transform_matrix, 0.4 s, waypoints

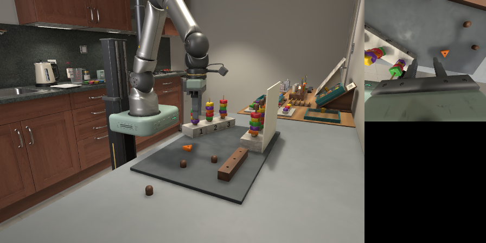R 428 -197 116, 0 0 -100, 26 -97 0, 41. Base. Camera 761 -892 314, -47 84 -28, 87 49 -2
matrix: 0.967 0.256 -0.002 0.428 0.256 -0.967 0.002 -0.197 -0.001 -0.002 -1.000 0.116; gripper: 0.041
base: 0.000 0.000 0.000

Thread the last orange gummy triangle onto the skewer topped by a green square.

matrix: 0.977 -0.214 0.004 0.434 -0.214 -0.977 0.004 -0.268 0.003 -0.005 -1.000 0.060
